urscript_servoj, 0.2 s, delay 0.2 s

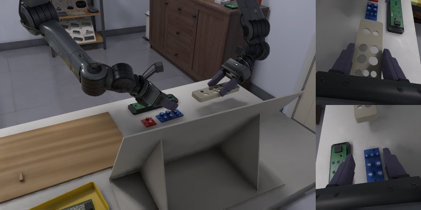R joints -18 -9 6 90 -58 -37 155, 337 -7 819, 32 72 -62, 92 -40 0, 58. L joints 63 30 -128 54 -14 59 -156, 426 182 824, -33 -75 -57, -92 40 0, 55. Torso joints 558. Base. Camera 763 -655 1316, -49 68 -55, 80 60 3
servoj([-0.3158, -0.1602, 0.0983, 1.5761, -1.0124, -0.6420, 2.6995]) # right
rq_move(97) # right
servoj([1.0978, 0.5231, -2.2317, 0.9366, -0.2529, 1.0370, -2.7151]) # left
rq_move(105) # left
set_torso([0.558])
set_base([0.000, 0.000, 0.0000])

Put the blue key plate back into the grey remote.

servoj([-0.2840, -0.1423, 0.1239, 1.4940, -1.0359, -0.5632, 2.6734]) # right
rq_move(132) # left
set_base([0.000, 0.000, -0.0002])
